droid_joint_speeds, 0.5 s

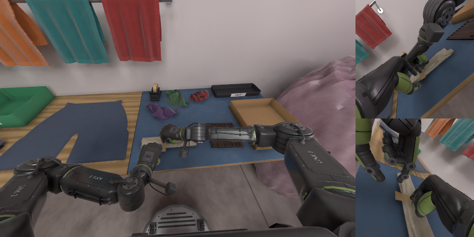R joints 68 33 -98 104 34 -21 38, 454 53 809, 18 34 -93, 43 82 38, 0, tips 21 45 81, 18 44 123, 6 44 74, -10 40 66, -22 39 60. L joints 52 39 -99 142 -19 -94 87, 361 64 853, 45 -9 -89, -87 18 -46, 10, tips 15 -29 124, 15 -65 126, 6 -44 74, -10 -41 66, -22 -39 59. Torso joints 374. Base. Head -3 46. Camera 101 -4 1344, 69 -4 -72, -5 -100 0

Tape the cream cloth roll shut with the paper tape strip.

[0.01, 0.00, 0.00, 0.01, 0.01, -0.01, 0.00, 1.00, 0.000, 0.000, 0.000, 0.000, 0.000, 0.000, 0.000, 0.000, 0.000, 0.000, 0.000, 0.000, 0.000, 0.000, 0.000, 0.01, 0.01, 0.01, 0.01, 0.03, 0.01, -0.01, 0.90, 0.000, 0.000, 0.000, 0.000, 0.000, 0.000, 0.000, 0.000, 0.000, 0.000, 0.000, 0.000, 0.000, 0.000, 0.000, 0.000, 0.000, 0.000, 0.000, 0.00, 0.00]
